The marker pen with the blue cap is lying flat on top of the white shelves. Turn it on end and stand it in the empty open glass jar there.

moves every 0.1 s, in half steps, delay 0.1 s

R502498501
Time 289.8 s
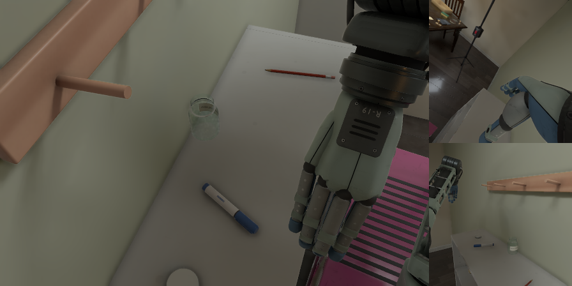C554 R528584292501600501455501411080t513490603i518589604m503590605r489590602l476588586e602615338

hold
Ri501500500r500491501l500498501
Rm501500500r500464495l502480506
Ri502500500m502500500r502446473l505455497
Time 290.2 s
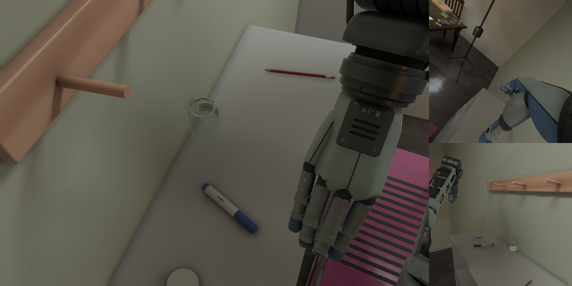C554 R528584292501600501455501411080t513490603i518589604m503590605r489588602l476587586e602615338

Rr502457456l506449473
Rl503468461
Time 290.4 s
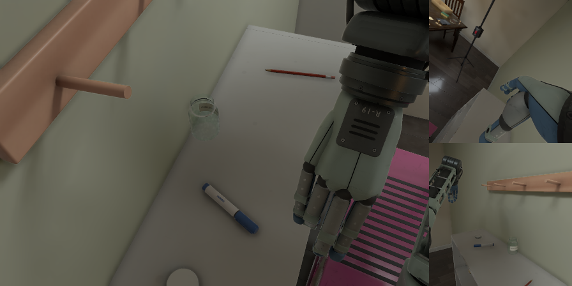C554 R528584292501600501455501411080t513490603i519589604m504590605r489553596l478565591e602615338

Rl502490471
Rl500500486
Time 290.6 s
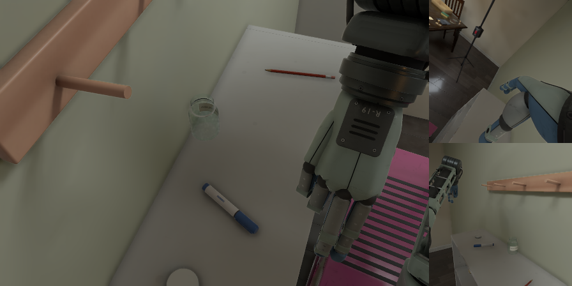C554 R528584292501600501455501411080t513490603i520589604m505590605r491533563l482532565e602615338

Rt500501500i500499500m500499500r500500496l501500495
R497504505t500509501i500488501m500491500
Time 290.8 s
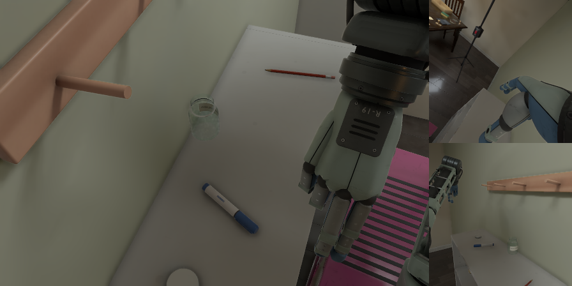C554 R528584292501600501455501411080t513489603i520589604m505590605r491533559l482533553e602615338

R491512515t500512501i500485501m500488500
R479526532500504500500t500515501i500487500m500488500
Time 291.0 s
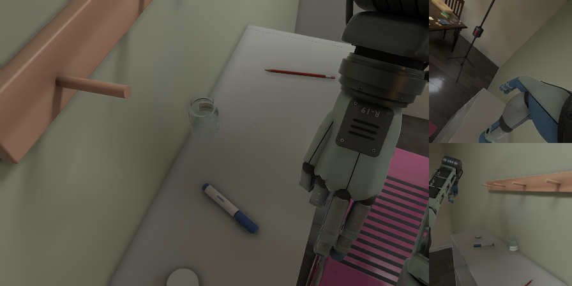C554 R528585292501600501455501411080t513492604i520585605m505587605r491533557l482533551e602615339

R464542549500508500500t500513500i500490500m500488500
R454554560499510502500t500506500i500495500m500493500
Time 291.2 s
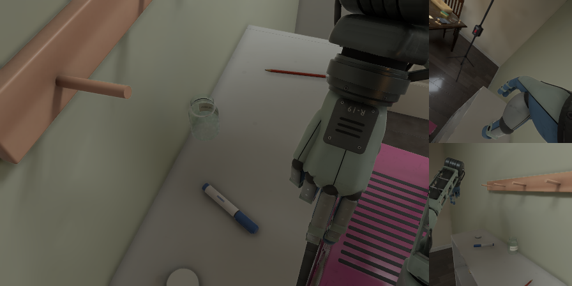C554 R526588295501600501454501411062t513501605i520574605m505578605r491533556l482533550e602616341

R452562566499512502500t500505500i500496500m500495500
R449570567500514500500i500499500m500499500
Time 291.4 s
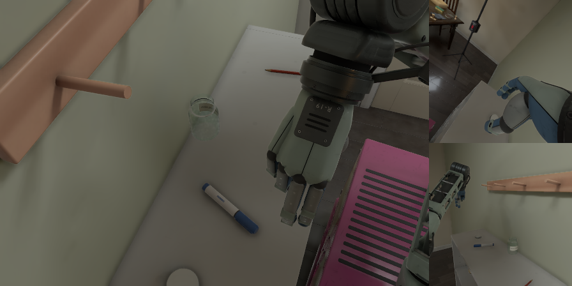C554 R521593301501600500451501413050t513508604i520570605m505572605r491533556l482533550e603618344

R453570564500512500500t500508500i500497500m500498500r500501498l500500499
R453570564501512503500t500502500i500499500r500501499
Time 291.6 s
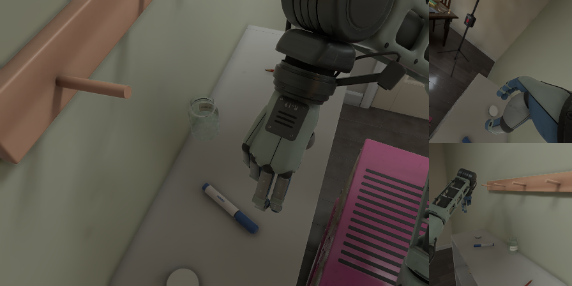C554 R515601309501600500446500416048t513509605i520569605m505571605r491533556l482533550e604621348

R453572562501514503500t500506500i500496500m500495500r500500498l500500499
R454576560500514500500t500497500i500501500m500499500r500500501l500500501
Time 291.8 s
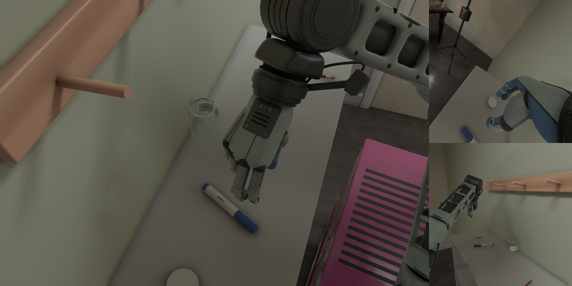C554 R509609316501600500443500418043t513513605i520567605m505570605r491534555l482533550e605623352

R455580559500512500500l500500501
R459582556501512503500r500500501
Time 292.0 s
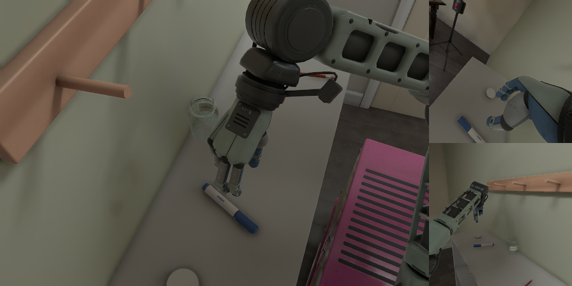C554 R504618322501600500438500421040t513514605i520566605m505567605r491534555l482533550e605625355

R461586555501514503500
R465586548500514500500
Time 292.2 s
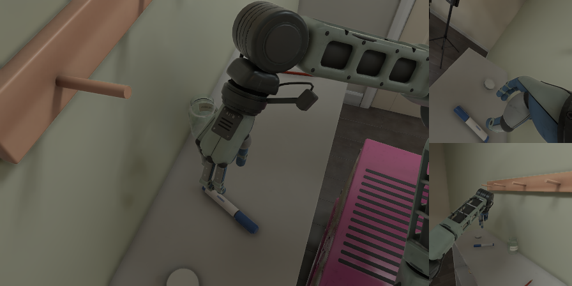C554 R499627328500600500435500424045t513511605i520568605m505569605r491534556l482533550e606628358

R470584541500512500500
R477578531502508501500
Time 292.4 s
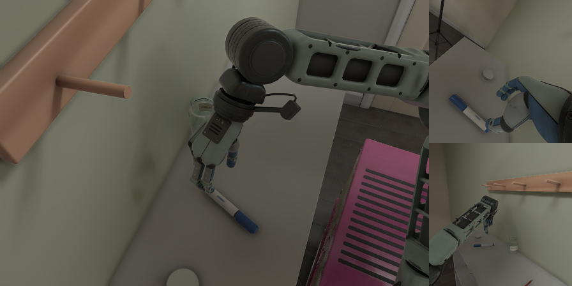C554 R495636334500600500431500428045t513510605i520568605m505569605r491534556l482533550e607630360

R486562520501504503500e505520522
R493544510e504518520
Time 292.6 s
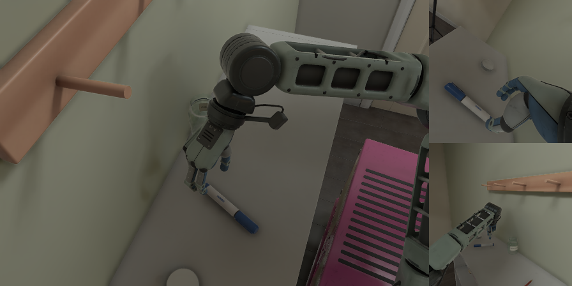C554 R492645337500600500429500430045t513510605i520568605m505569605r491534556l482533550e607632362

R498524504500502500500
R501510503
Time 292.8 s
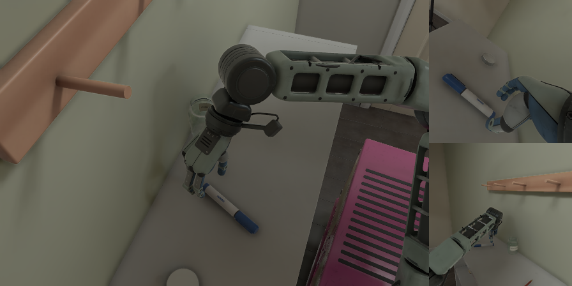C554 R491651339500600500428500430045t513510605i520568605m505569605r491534556l482533550e607634365

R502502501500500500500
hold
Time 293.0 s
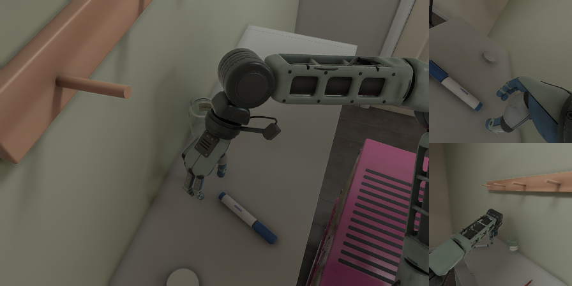C554 R491652339500600500428500431045t513510605i520568605m505569605r491534556l482533550e608634365

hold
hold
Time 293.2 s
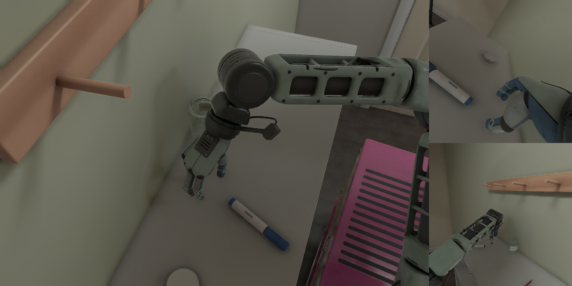C554 R491652339500600500428500431045t513510605i520568605m505569605r491534556l482533550e607634365

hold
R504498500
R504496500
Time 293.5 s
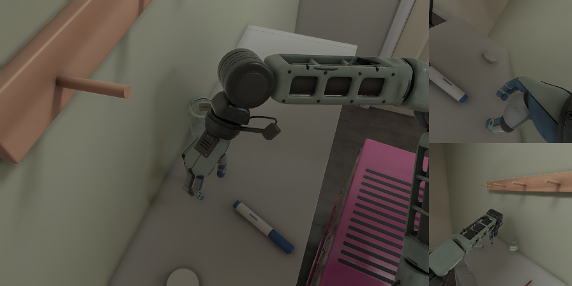C554 R491652339500600500428500431045t513510605i520568605m505569605r491534556l482533550e607634365

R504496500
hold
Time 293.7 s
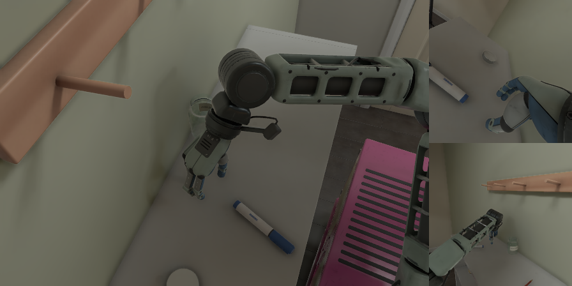C554 R491652339500600500428500431045t513510605i520568605m505569605r491534556l482533550e608634365

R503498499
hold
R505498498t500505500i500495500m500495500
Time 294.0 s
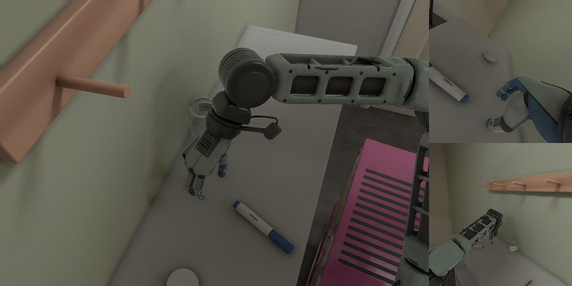C554 R491652339500600500428500431045t513510605i520568605m505569605r491534556l482533550e608634365

R512496492
R523494484t500502500i500499500m500499500
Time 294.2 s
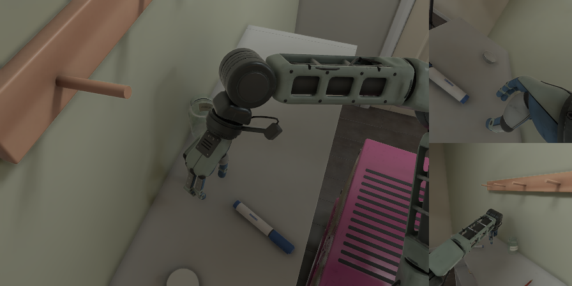C554 R492652339500600500428500431041t513512605i520566605m505566605r491534556l482533550e608634365

R540494475500498500500t500506499i500498499m500497499r500500499l500500499
R553498467t500500499i500499500m500499500
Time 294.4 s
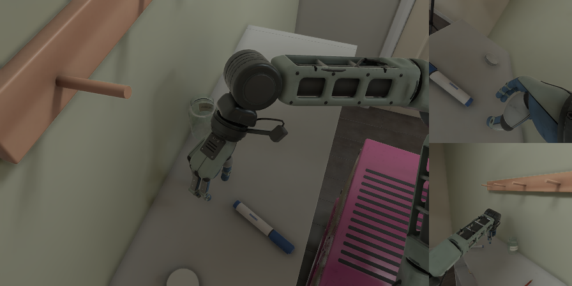C554 R495652337500600500428500431038t513514605i520565605m505565605r492534556l482533550e610634364

R554506465500498500500t500504500i500497500m500497500
R547512469t500507499i500495500m500496499r500500498l501500498
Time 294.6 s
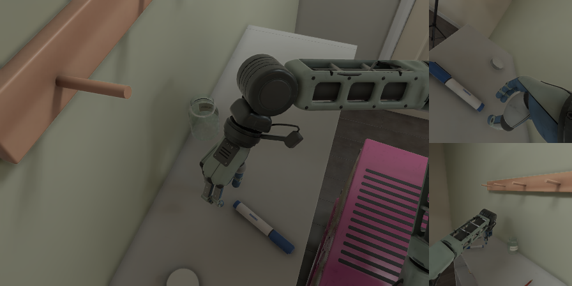C554 R500652333500600500429500430035t513516604i520563605m505564605r492534555l482533550e615634363

R535516477t500499500i501500500m501500500r500500501l501500501
R523518484i500502500m500501500r500500501
